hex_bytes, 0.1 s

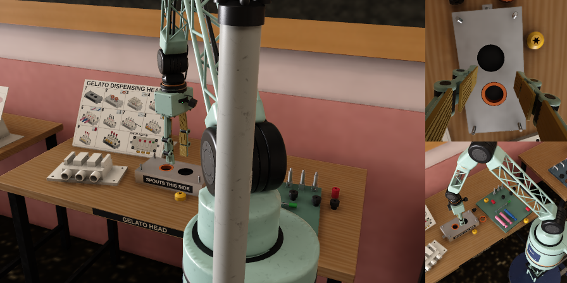R -115 642 1364, 4 100 -2, -56 1 -83, 66. Base. Camera 765, 1 40 92, 100 -2 0

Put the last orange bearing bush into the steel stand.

93E7F080A7F385483F9BD800800800
